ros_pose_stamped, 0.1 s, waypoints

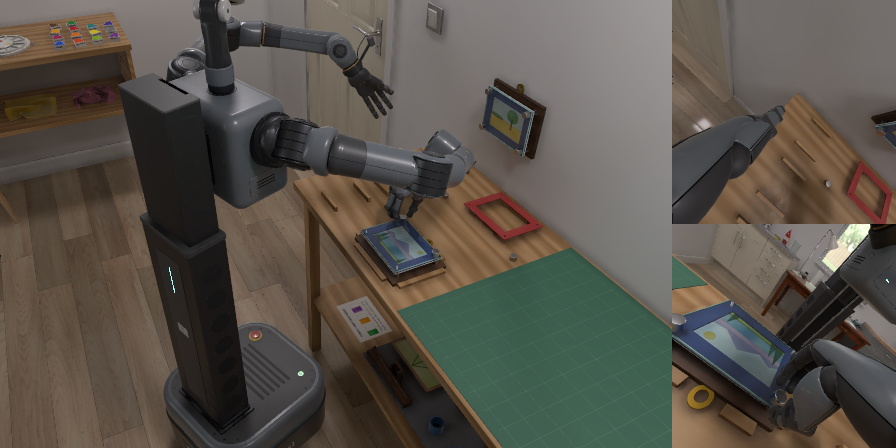R 414 -282 859, -6 3 -100, -94 33 7, 26, tips 16 25 124, 25 68 125, 6 68 125, -13 41 66. L 626 -20 1028, -9 -86 -50, -65 -33 68, 27, tips 58 -103 74, 33 -140 101, 6 -153 101, -22 -144 97. Base. Camera -679 -1082 1867, 57 55 -61, 70 -71 0
right_pose: {position: {x: 0.4135, y: -0.2820, z: 0.8588}, orientation: {x: 0.577, y: -0.816, z: -0.030, w: 0.018}}
right_gripper: {position: 0.0264}
right_thumb: {thumb_x: 0.0163, thumb_y: 0.0252, thumb_z: 0.1236}
right_index: {index_x: 0.0254, index_y: 0.0680, index_z: 0.1248}
right_middle: {middle_x: 0.0056, middle_y: 0.0681, middle_z: 0.1246}
right_ring: {ring_x: -0.0132, ring_y: 0.0407, ring_z: 0.0664}
left_pose: {position: {x: 0.6262, y: -0.0202, z: 1.0285}, orientation: {x: 0.803, y: -0.322, z: 0.140, w: 0.482}}
left_gripper: {position: 0.0267}
left_thumb: {thumb_x: 0.0581, thumb_y: -0.1031, thumb_z: 0.0742}
left_index: {index_x: 0.0329, index_y: -0.1395, index_z: 0.1006}
left_middle: {middle_x: 0.0056, middle_y: -0.1530, middle_z: 0.1013}
left_ring: {ring_x: -0.0219, ring_y: -0.1441, ring_z: 0.0971}
base: {forward: 0.0000, left: 0.0000, turn_left: 0.000}

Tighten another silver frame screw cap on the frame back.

right_pose: {position: {x: 0.4128, y: -0.2825, z: 0.8579}, orientation: {x: 0.576, y: -0.817, z: -0.029, w: 0.018}}
right_gripper: {position: 0.0244}
right_thumb: {thumb_x: 0.0168, thumb_y: 0.0277, thumb_z: 0.1236}
right_index: {index_x: 0.0248, index_y: 0.0650, index_z: 0.1248}
right_middle: {middle_x: 0.0056, middle_y: 0.0655, middle_z: 0.1246}
right_ring: {ring_x: -0.0133, ring_y: 0.0407, ring_z: 0.0665}
left_pose: {position: {x: 0.6258, y: -0.0201, z: 1.0285}, orientation: {x: 0.803, y: -0.322, z: 0.140, w: 0.482}}
left_gripper: {position: 0.0256}
left_thumb: {thumb_x: 0.0588, thumb_y: -0.1033, thumb_z: 0.0744}
left_index: {index_x: 0.0338, index_y: -0.1423, index_z: 0.0969}
left_middle: {middle_x: 0.0056, middle_y: -0.1522, middle_z: 0.1021}
left_ring: {ring_x: -0.0217, ring_y: -0.1442, ring_z: 0.0970}
base: {forward: 0.0000, left: 0.0000, turn_left: -0.001}
